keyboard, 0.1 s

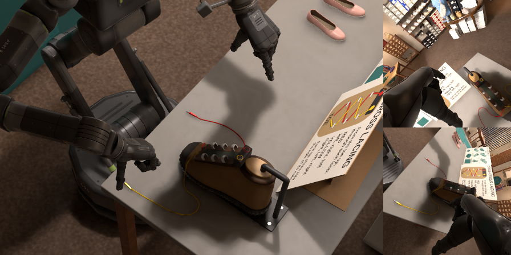R -86 1385 770, 12 94 -31, 76 11 64, 72, tips 15 -12 123, 15 106 124, 6 44 74, -10 40 66, -22 39 59. L 178 1152 943, 0 100 0, -69 0 72, 72, tips 15 12 123, 15 -105 124, 6 -43 74, -10 -40 67, -21 -39 59. Base. Camera 1591, 3 84 55, 100 -3 0

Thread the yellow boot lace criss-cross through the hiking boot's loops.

R> a5 f3 w12 i4 j2 x1
